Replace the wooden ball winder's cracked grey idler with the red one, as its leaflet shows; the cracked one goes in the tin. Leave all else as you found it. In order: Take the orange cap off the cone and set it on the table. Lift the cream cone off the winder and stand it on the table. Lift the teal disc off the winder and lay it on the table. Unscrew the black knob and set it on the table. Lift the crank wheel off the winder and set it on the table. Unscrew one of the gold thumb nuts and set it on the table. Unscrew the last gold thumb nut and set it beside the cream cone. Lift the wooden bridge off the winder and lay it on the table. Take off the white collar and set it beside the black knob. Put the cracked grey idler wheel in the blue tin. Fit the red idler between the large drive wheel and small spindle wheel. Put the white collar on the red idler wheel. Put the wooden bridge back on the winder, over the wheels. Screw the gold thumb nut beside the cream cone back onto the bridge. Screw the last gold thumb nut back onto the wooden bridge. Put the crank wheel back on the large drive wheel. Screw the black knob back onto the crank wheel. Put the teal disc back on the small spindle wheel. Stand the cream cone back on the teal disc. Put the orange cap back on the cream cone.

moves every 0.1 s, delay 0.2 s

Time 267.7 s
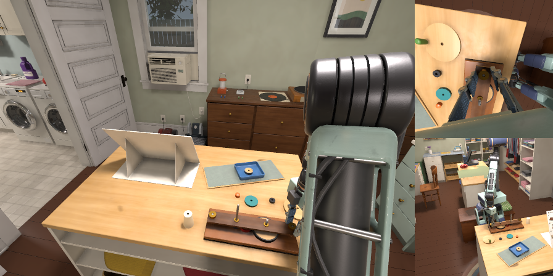C531 R574650358501600500543500410038e541518305

R500500500500448501500
R500500500500448500500
R500500500500448500500
R500500500500449500500
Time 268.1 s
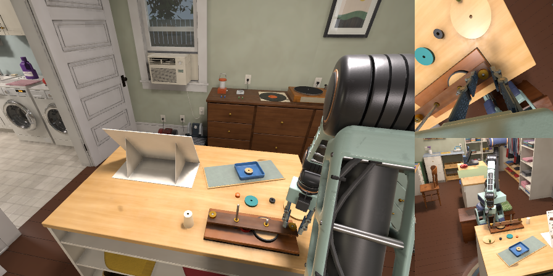C531 R574650358500600500591500458038e545518303

R500500500500448500500
R500500500500450500500
R500500500500463501500
R500500500500477501476
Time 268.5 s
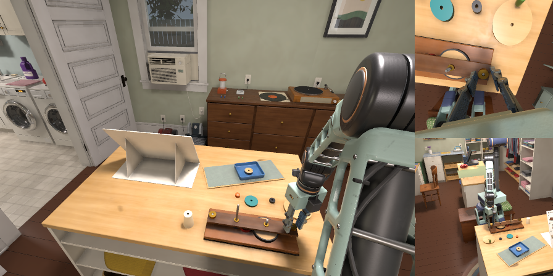C531 R574650358501600500593499536038e550518301

R500500500500489500500
hold
hold
hold
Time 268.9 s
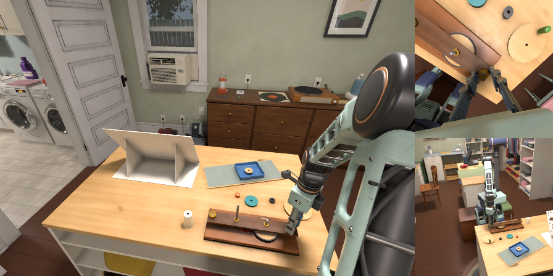C531 R574650358500600500572500569030e553518300

hold
hold
hold
R500500500500511500500
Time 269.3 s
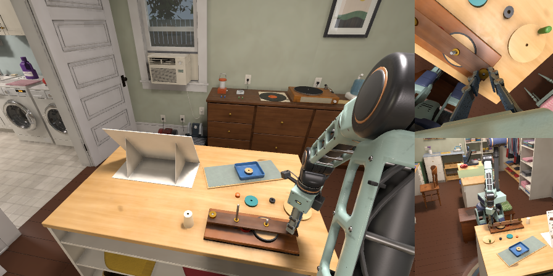C531 R574650358500600500572500569025e553518300

R500500500500524500500
R500500500500536500500
R500500500500544500500
R501500501500547499500
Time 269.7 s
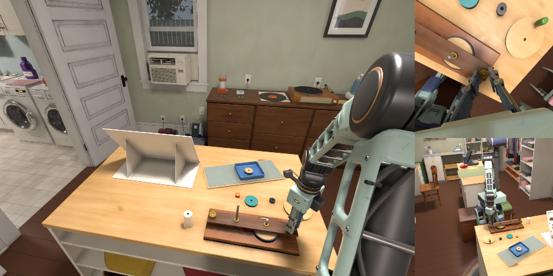C531 R574650358500600500587500550025e551518301

R501500501500546499500
R501500501500547499500
R502500501500548499500
R502500501500547499500
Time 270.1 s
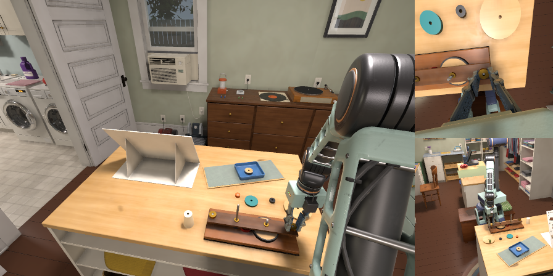C531 R574650358500600500600500490025e548518303

R502500500499547499500
R502500500499548499500
R503499500499546499500
R503499500500538499500
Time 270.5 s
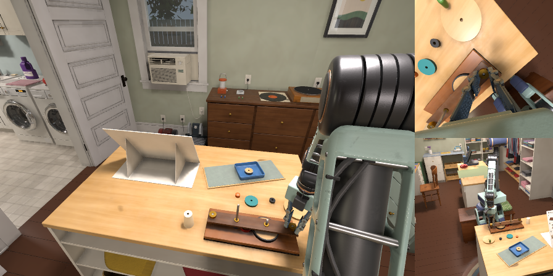C531 R574650358500600500568501427025e543518305

R503499500500530499500
R503499500499525499500
R503499500499524499500
R503499499499524499500
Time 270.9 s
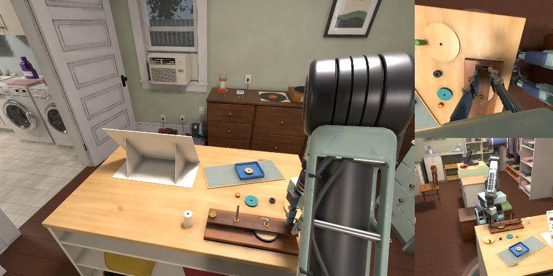C531 R573650358499600501516501401025e539519306

R503499499499523499500
R503499499499524499500
R503499499499524499500
R504499499499524499500
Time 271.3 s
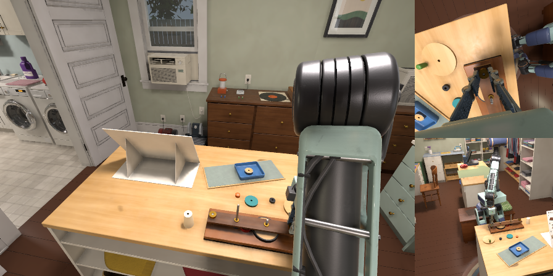C531 R573651358499600501479501402024e536519307

R504499499499523499500
R504499499499518499500
R500500500500497500500
hold
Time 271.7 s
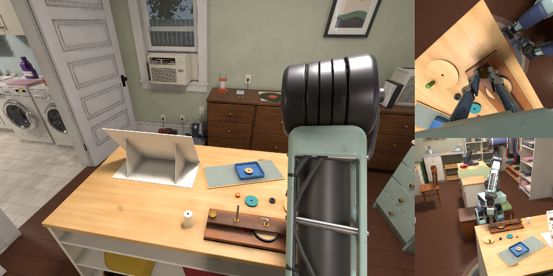C531 R573651358499600500448500415025e534520309

hold
R500500500500498500500
hold
R500500500500498500513
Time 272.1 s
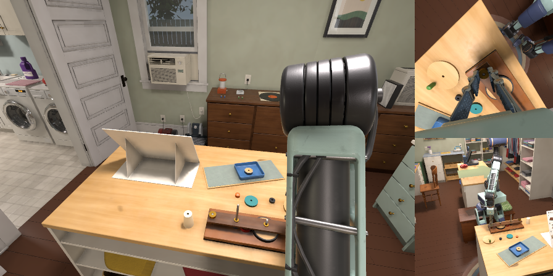C531 R573651358499600501448500414024e534520309

hold
hold
hold
R500500500500500500500
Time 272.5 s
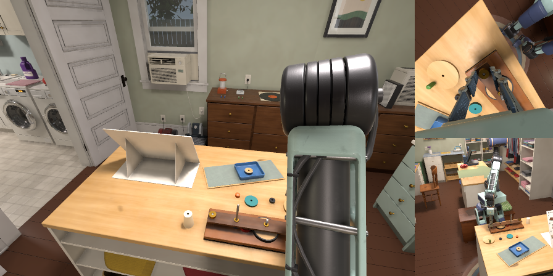C531 R573651358499600501450500414038e534520309

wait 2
R500490499
R501479500500498500540
R503476504500486500540
R506479509500472500540
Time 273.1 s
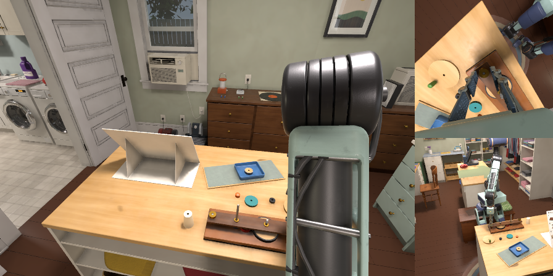C531 R573648358500600501450500413038e533519307

R509485514500458500540
R511492516500448500540
R512497517500443500540
R512500517500443500539
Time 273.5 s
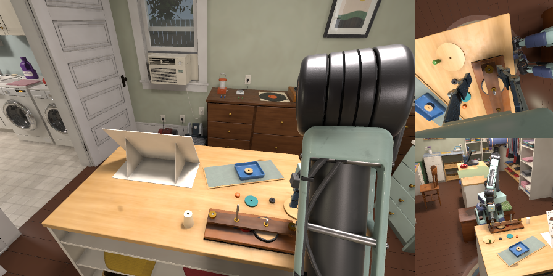C531 R576639363500600501497501400080e536517304

R512502517500443500500
R512504517500443500500
R512506518501442501500
R512507517501443501500
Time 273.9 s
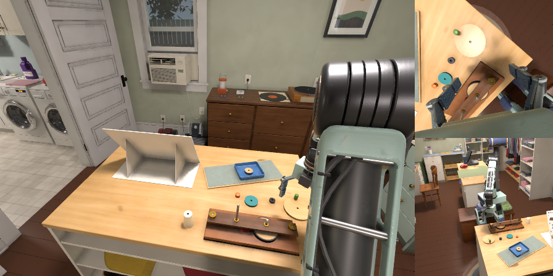C531 R582639370500600500575500434126e544520307

R512507517501444500500
R511508517501443500500
R511509517501444500500
R512511517501444500500
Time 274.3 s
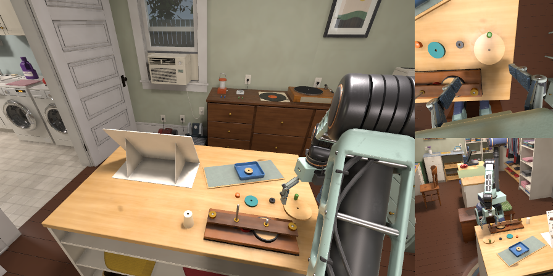C531 R588643379500600500596501527126e555526312

R511512517501445500500
R511514516501446500500
R509515512501456500500
R506516509501469500500
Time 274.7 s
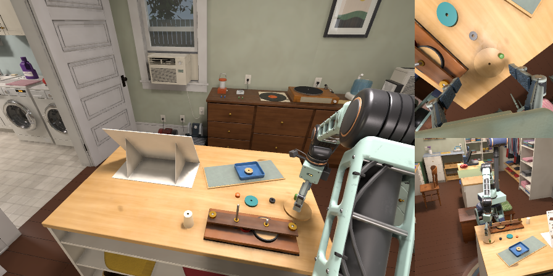C531 R592647385500600499552501585126e563532315

R503513505501484500500
R501509502
R500505500
R500504500
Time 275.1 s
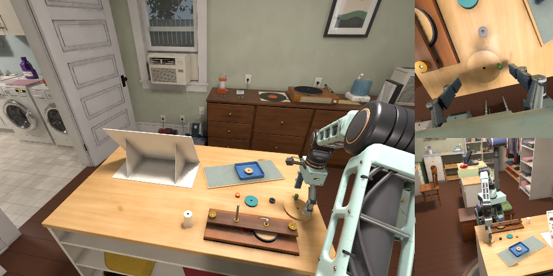C531 R594654389500600500515500599126e569538318

R500502500
R500500500500500500500
hold
R500500500
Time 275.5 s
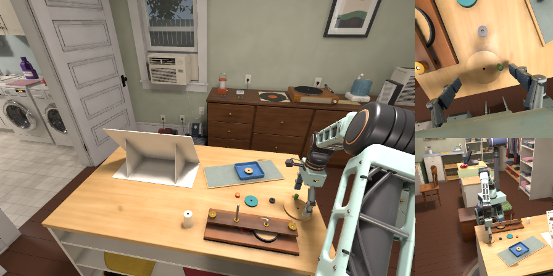C531 R594655389500600500516500599126e570539318

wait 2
R500505500
R499511500
R499518500
R500521500
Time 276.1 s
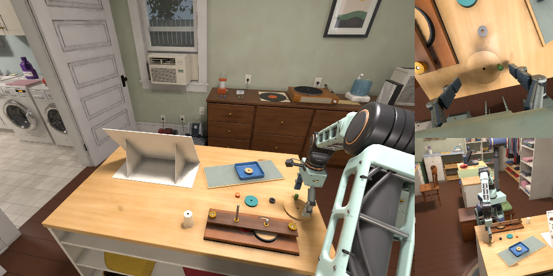C531 R594655389500600500516500599126e570539319

R500519500
R500513500
R500507500
R500505500
